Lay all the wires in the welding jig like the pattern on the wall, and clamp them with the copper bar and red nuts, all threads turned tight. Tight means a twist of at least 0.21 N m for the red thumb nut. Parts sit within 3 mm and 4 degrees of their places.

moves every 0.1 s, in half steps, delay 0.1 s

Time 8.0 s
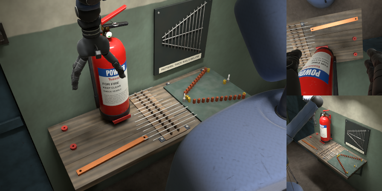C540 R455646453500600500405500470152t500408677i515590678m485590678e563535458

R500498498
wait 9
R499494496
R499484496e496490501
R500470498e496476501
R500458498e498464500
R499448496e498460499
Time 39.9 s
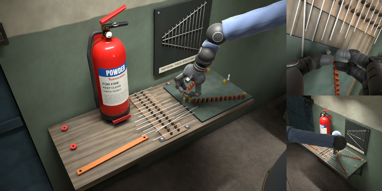C540 R547712511474595519430468564004t500486658i515513660m485512660e669582483

R438502402488506493500
R439506404490506492500
R437510404490506492500
R439512404490506494500e394498530
R439512406490506494500e394494529
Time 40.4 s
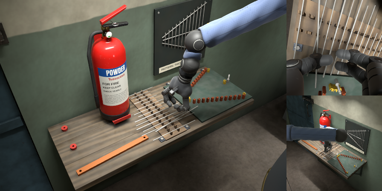C540 R533714488480597512432478570004t500486658i515513660m485512660e646581492

R441512412491504496500e396494522
R446516417493504496500
R453514427493504496500
R462512439
R472510453496502499500
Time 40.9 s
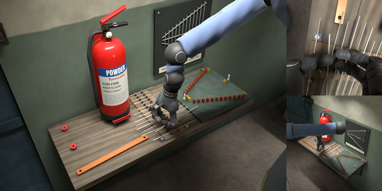C540 R518718466485599506435486575004t500486658i515513660m485512660e619581498

R485506473
hold
hold
hold
hold
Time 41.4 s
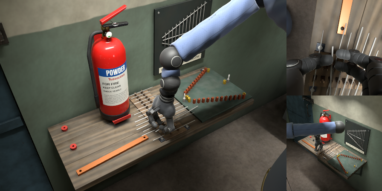C540 R514720460486599505436487575004t500486658i515513660m485512660e611582498

R517498512489498490500
R533500527479498481500
R544498534474498478500
R541498531476498479500
R528498520484498485500e496494501
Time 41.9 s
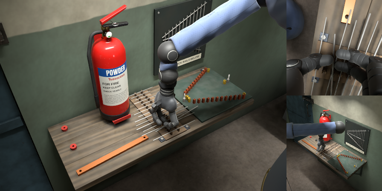C540 R521721465498600490434506575004t500486658i515513660m485512660e613581498

hold
hold
hold
R501504498502500500500
R501510498
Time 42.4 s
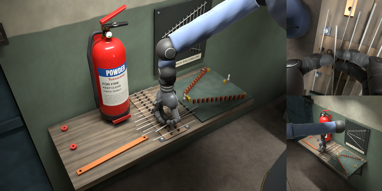C540 R523721467502599485434513574004t500486658i515513660m485512660e613580498

R501510498502500500500
R501508498
R501504498
R501502498
hold
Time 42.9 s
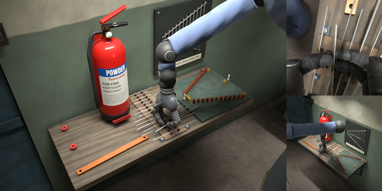C540 R524724467503599486434512574004t500486658i515513660m485512660e612581498

Rt500505500i500495500m500495500
hold
Rt500505500m500495500
Rt500500499i500500499m500499499
Rt500502498i500498498m500498498
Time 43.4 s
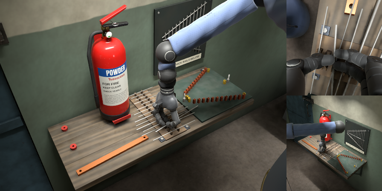C540 R524724467503599486434512574000t500489659i515510661m485510661e611581498

Rt500505496i500496497m500496497
hold
R500494498t500506497m500495497
R500490498
R501486498
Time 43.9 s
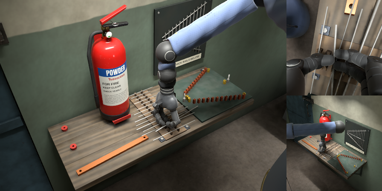C540 R523724467503599486434512574000t500489659i515510660m485510660e611581498

R503482495
R503476495
R501468496
R505460513502500501500
R516456539507498502500
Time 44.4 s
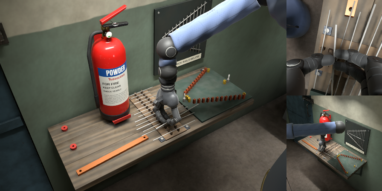C540 R524718467502599487434512574000t500489659i515510660m485510660e614580498

R531460566511496503500
R542466584516496506500
R546472596519496512500
R547480599520494516500
R549486599522492515500
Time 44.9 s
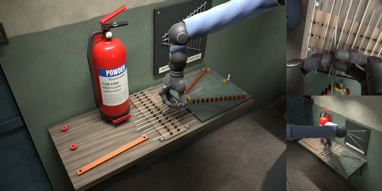C540 R533710488495600498431498573000t500489659i515510660m485510660e633580496

R549492599523490517500
R551498599523490519500
R553504598524490521500e608518455
R555508596522490521500e604524454
R557518595522490523500e599518453
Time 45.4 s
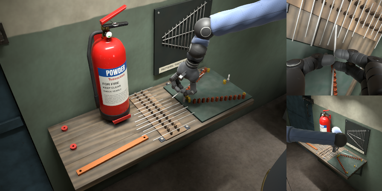C540 R544710512481597514428477565000t500489659i515510660m485510660e659583488

R561526588520490522500e583516454
R561530578517492520500
R553530557515492517500
R550530527514492513500
R535520508509494510500e527496483
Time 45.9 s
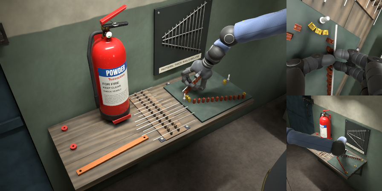C540 R559717535462589526428454553000t500489659i515510660m485510660e679586477

R518508498
R503498497502498501500
hold
hold
R497506497
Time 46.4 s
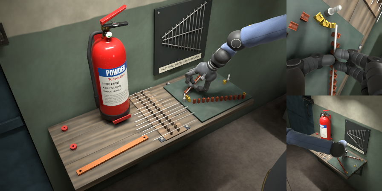C540 R563720535459587528429451550000t500489659i515510660m485510660e684586474

R497512497502502500500e475490516
R497514497e472484519
R501510496501500498500t500506495
R501502498
R502498501
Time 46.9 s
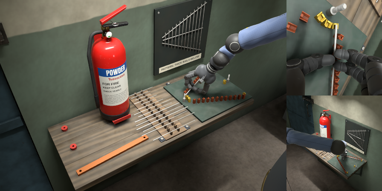C540 R562723535460587528429451550000t500489659i515510660m485510660e680584477

R502500500502500500500
R501502498t500505497i500497499m500496498
R500502498502500500500t500502499i500499499m500499499
Rt500499500i500501500m500501500
R500498498t500498500i500502500m500503500
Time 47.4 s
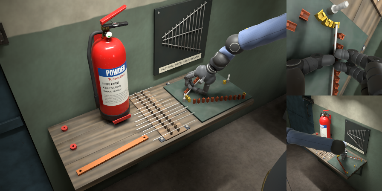C540 R562724535460587529428451549000t500489658i515510659m485510660e680583477

Rt500497500i500503501
Rt500498500
hold
hold
Ri500503502
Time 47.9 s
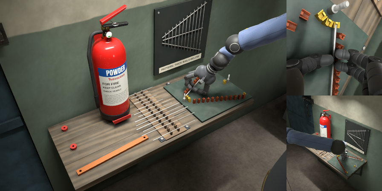C540 R562724535460587529428450549002t500486659i515511659m485512660e680583477

hold
Ri500504502m500501501
hold
R499494496
R501490496
R505484495i500503502
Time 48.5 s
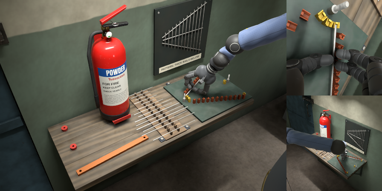C540 R562724535460587529428450549004t500487658i515512659m485512660e680583477

R508478492i500501501
R506472482499502496500i500499499m500500499
R495468470496506493500i500498499
R479464456493510489500
R468464444488514486500
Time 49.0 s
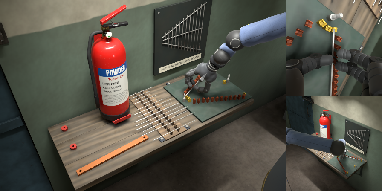C540 R562718531464589529428454552004t500486658i515514660m485512660e682583475

R457468434486518485500
R449474426483520482500
R441484420483522480500
R438494417481522480500
R436506417479522481500
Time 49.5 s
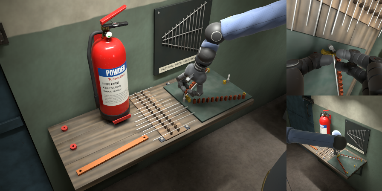C540 R552712515479595523432469567004t500486658i515513660m485513660e668582484

R436516417477522481500e367498552
R439524422479522483500e369496545
R446528431482520486500e379494534
R456528441483516488500e401502523
R463524451485512491500
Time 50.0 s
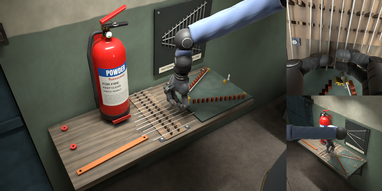C540 R537718495496600508444491582004t500486658i515513660m485513660e637582495

R477518467490508494500
R489506482
hold
hold
hold
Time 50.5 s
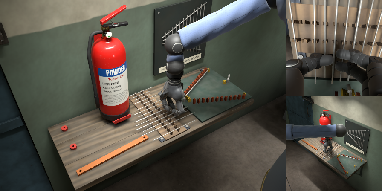C540 R532722488501600501449500586004t500486658i515513660m485513660e625583497

R500506500498500500500
R502514500
R502514500
R501510498
R501504498
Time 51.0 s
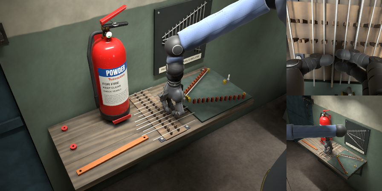C540 R532725488501600500449501586004t500486658i515513660m485513660e624583497

R501502498
hold
Rt500505500i500495500m500495500
hold
Ri500495500
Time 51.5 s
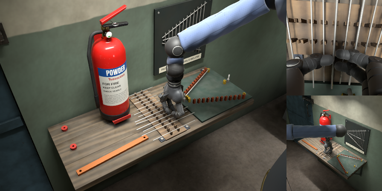C540 R532726488501600500449501586000t500489659i515511660m485511660e624584497

Rt500500499i500500499m500500499
Rt500502497i500499498m500498498
Rt500504496i500497497m500496497
Rt500505497
hold
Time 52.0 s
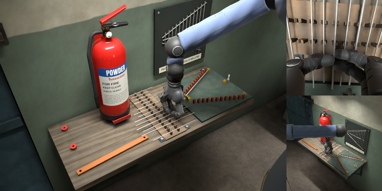C540 R532726488501600500449501586000t500489658i515509659m485509659e624584497

hold
R500490498
R500484498
R501478498
R504472499
R519470503498502499500
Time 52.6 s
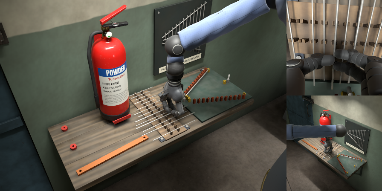C540 R532724488501600500449501586000t500489658i515509659m485509659e625583497

R538472511493504496500
R558476518490508494500
R572480523488510495500
R585484528486512493500
R595488532484512492500
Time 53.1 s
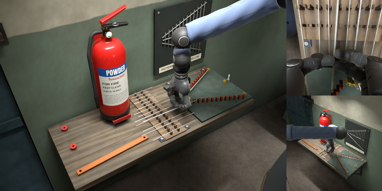C540 R543718492504600493453507588000t500489658i515509659m485509659e636582495

R602492536482514492500
R606494537482516492500
R607496539482516492500
R605498540480516493500
R605500542480516493500
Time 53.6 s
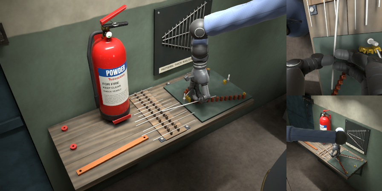C540 R569716501508597477466525591000t500489658i515509659m485509659e654582490

R605504542480516495500
R599506541482516494500
R593508541483516496500
R578508538484514496500
R566510535487512497500
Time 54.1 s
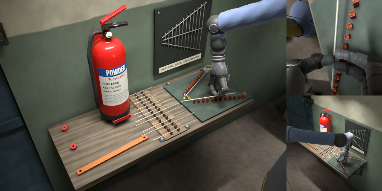C540 R595718512507591458481542589000t500489658i515510659m485509659e661582487

R547510530491510498500
R533508525493510498500
R516502515
hold
hold
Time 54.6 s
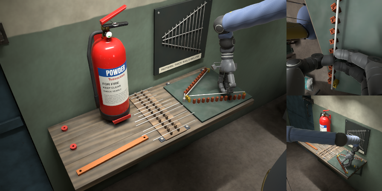C540 R607721520504586450490550586000t500490658i515510659m485509659e657583489

hold
R499504496
R499512496500498500500
R499512496
R501508498
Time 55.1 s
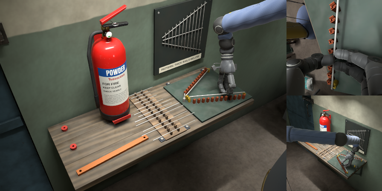C540 R607722520505587450490550586000t500490658i515510659m485509659e656583489

R503502497
R505500497
hold
R501498498500500498500t500504498i500497499m500497499
Rt500501499i500499499m500499499
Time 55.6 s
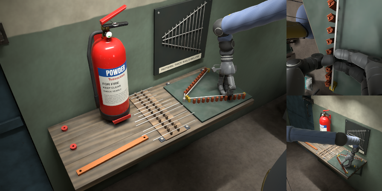C540 R607724520505587450489550586000t500490658i515510659m485509659e655584489

Rt500499500i500501500m500501500
Rt500497500i500502500m500502500
Ri500502500
Rt500498500
hold
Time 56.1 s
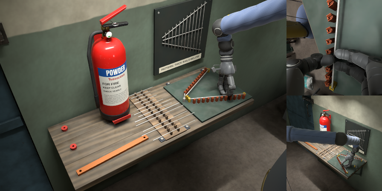C540 R607724520506586450489550586001t500488658i515511660m485511660e654584490

hold
R501498498
hold
Rt500499501
R501496498
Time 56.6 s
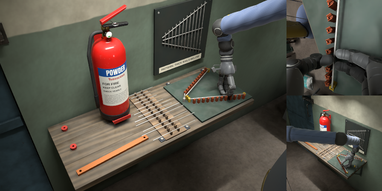C540 R607724520506586450489550586002t500487658i515512660m485511660e654584490

R500492500
R500486502
R500480506m500501500
R491474506502500500500
R473472500506498500500
R452470491508494500500i500501500
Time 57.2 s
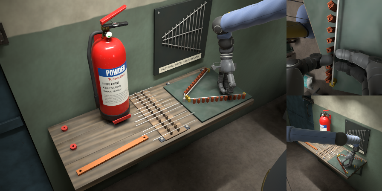C540 R607722521506586450489550586003t500486659i515512660m485512660e655583489

R436470483511490501500
R420470477515488502500
R408472471517486502500
R399474467517486504500
R394480464519484503500
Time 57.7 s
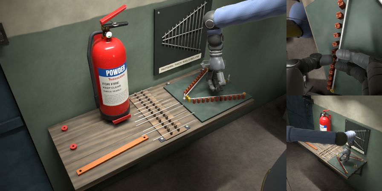C540 R589714518509592461481540590004t500486659i515513660m485512660e655582489

R396484464520484505500
R394488463520484507500
R393492461520484507500
R391500461520482507500
R393508461518482508500e436502518
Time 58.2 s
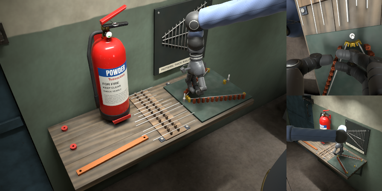C540 R561712509509598480466522592004t500486659i515513660m485512660e646583492

R398518462517484510500e434504516
R404522464515486509500e432504515
R416528467512488507500
R425528471512490507500
R440528476510492508500
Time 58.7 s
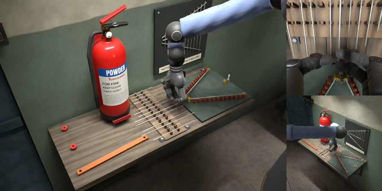C540 R535717501505600495453507588004t500486659i515513660m485512660e628584497

R458520482506494507500
R481510490
hold
R502496500
hold
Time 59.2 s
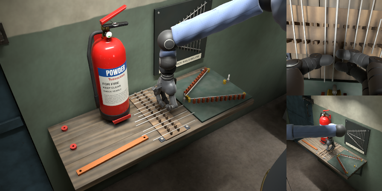C540 R525722497501600500449501586004t500486659i515513660m485512660e620586497

hold
hold
R502496500
hold
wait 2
R501504498
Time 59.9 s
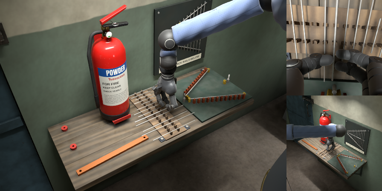C540 R525722498501600499449501586004t500486659i515513660m485512660e621586497

R501510498502500500500
R501514498
R501510498
R501506496
R501502496
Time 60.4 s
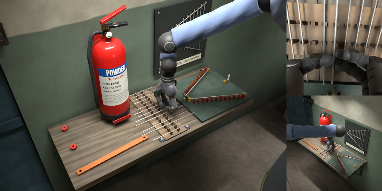C540 R525725498501600500449501586004t500486659i515513660m485512660e619587498

hold
hold
Rt500505500i500495500m500495500
hold
Rt500505500
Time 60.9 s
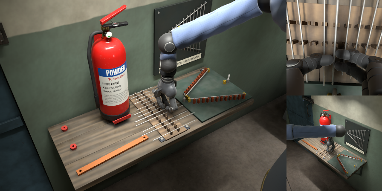C540 R525726497501600500449500586000t500489659i515511660m485510660e619587498

Rt500500499i500500499m500500499
Rt500502497i500498498m500498498
Rt500504496i500497497m500496497
Rt500505497i500496498
hold
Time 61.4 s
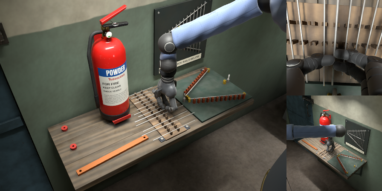C540 R525726497501600500449501586000t500489658i515509659m485509660e619587498

hold
R501492498
R501486498
R500476498
R504470499
